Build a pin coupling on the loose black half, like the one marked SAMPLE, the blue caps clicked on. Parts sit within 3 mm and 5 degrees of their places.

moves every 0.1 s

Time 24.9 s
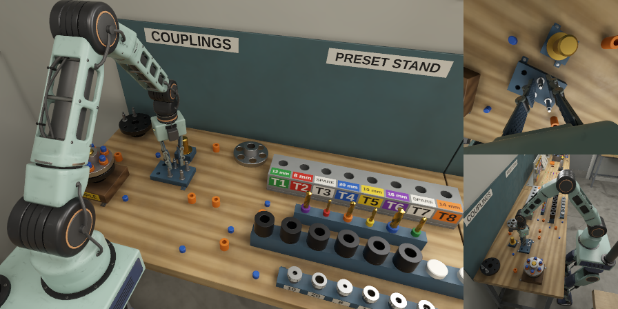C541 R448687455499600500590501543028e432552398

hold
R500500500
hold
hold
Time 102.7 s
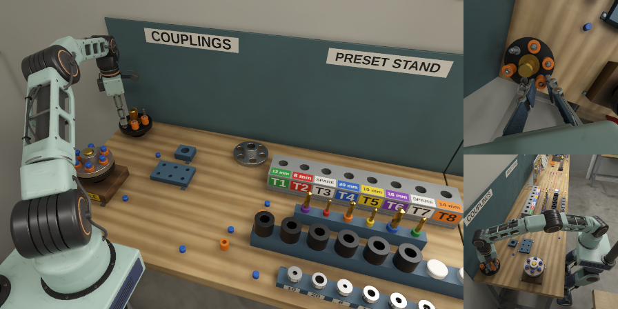C541 R393675504499600499535500406025e396583419

R500505500
R500505500
R500505500
R500505500
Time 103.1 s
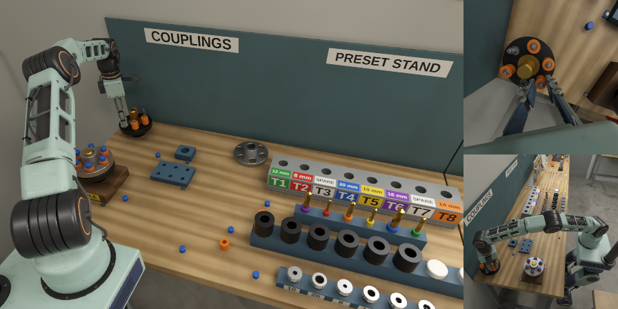C541 R393677504499600500535500406025e396584419

hold
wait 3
R500501500500500500510
R500501500500500500509
hold
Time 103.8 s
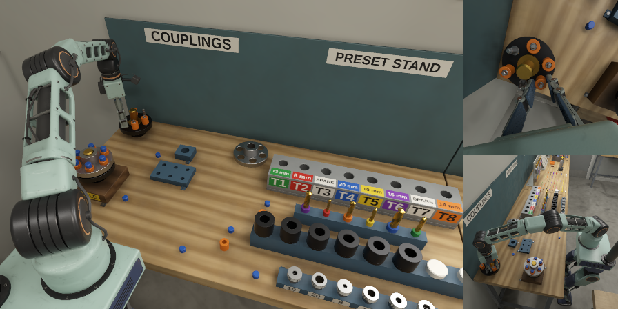C541 R393677504499600500535500406034e396584419

hold
R500495500
R499487500
R501476499500499500500
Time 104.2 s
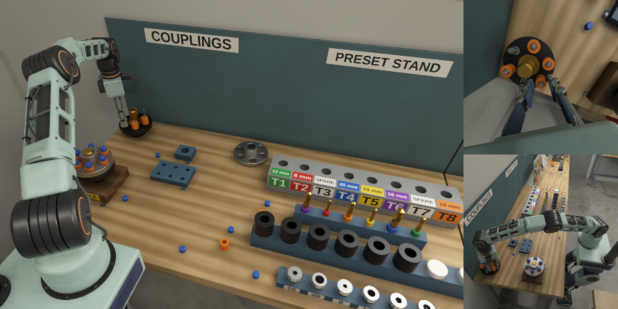C541 R393676504499600500535500406034e396583419

R504466497500497499500
R515468489500495499500
R529481476501494499500
R540493468501493498508e505460476
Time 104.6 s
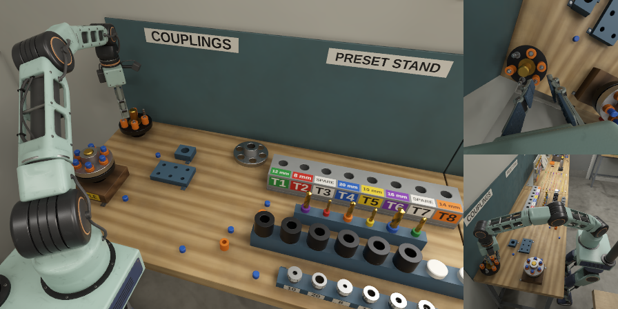C541 R400663498500600501541500409034e398571413

R542498465500493498500
R541502466500493498500
R543503466500493498500
R543504466500493498500
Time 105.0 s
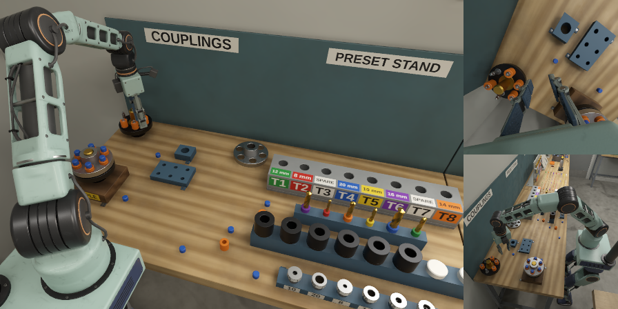C541 R419663483503600502551501414042e403557403

R542504466501493498500
R541505466501493498500
R541505466500493498500
R542506467500493498500
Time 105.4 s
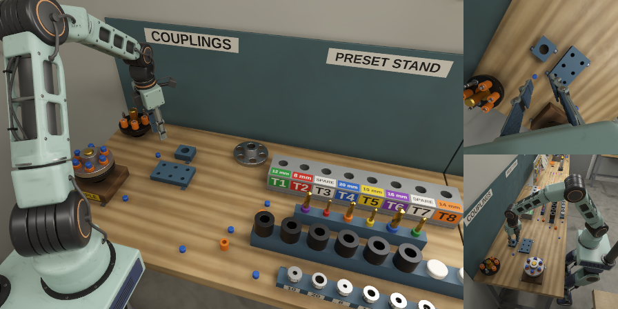C541 R437665468505600505560501420042e411548395

R542506468501493498500
R542506467501493498500
R542507466500493498500
R542507466500493498500
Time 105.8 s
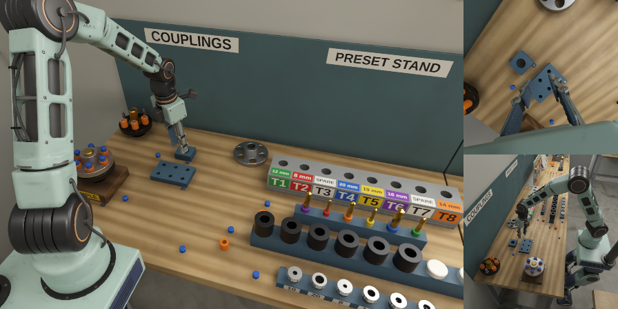C541 R456668454507600507569501427042e420543388

R542507467501493498500
R542507466501493498500
R542508466501493498500
R542508467501493499500
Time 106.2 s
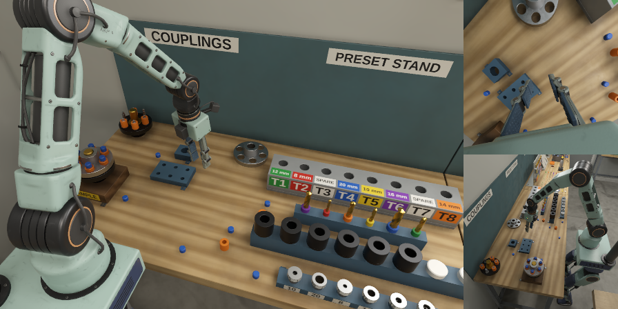C541 R475671439508599510576500435042e430540383

R541508467501493499500
R541509466501493498500
R542509467502493498500
R542509467502493499500
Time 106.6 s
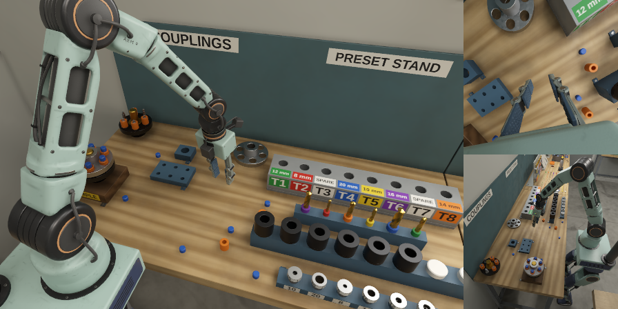C541 R493675425509599514583501444042e442541378

R542510467501492499500
R540510468501492499500
R538511469502493499500
R535510472502494498500e527508487
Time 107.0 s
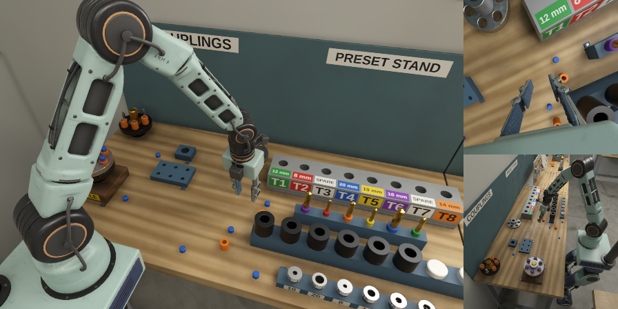C541 R511680411508598517589501453042e457543371

R528510477501495498500
R520508484501496499500
R513507490
R506505495
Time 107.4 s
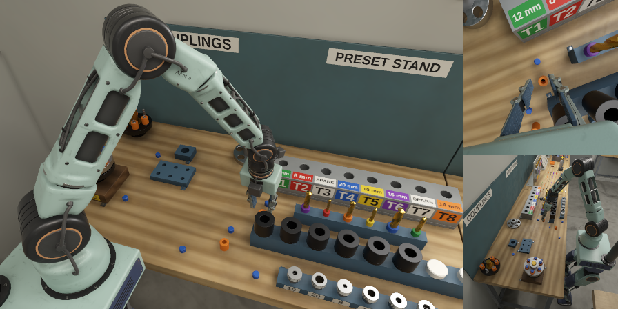C541 R521684403508598520591501459042e465546367

R502503499
hold
hold
hold
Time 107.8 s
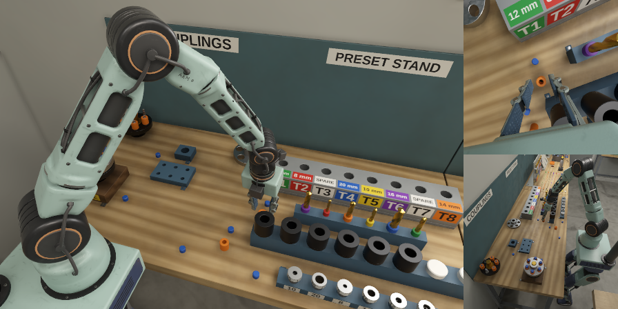C541 R521684403508598519591501459042e466547367

R499505500
R499510499
R499513499
R500513500
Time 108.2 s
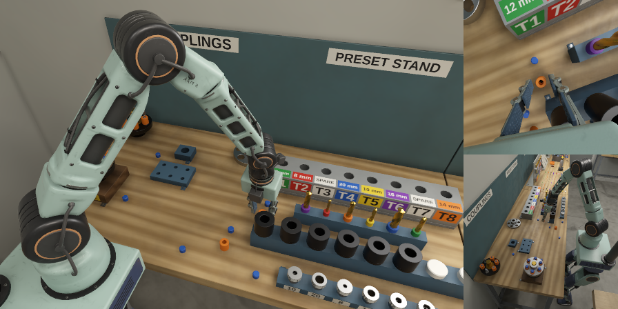C541 R521689403508598519591501459042e468549367

R500509500
hold
hold
R500500500500500500474
hold
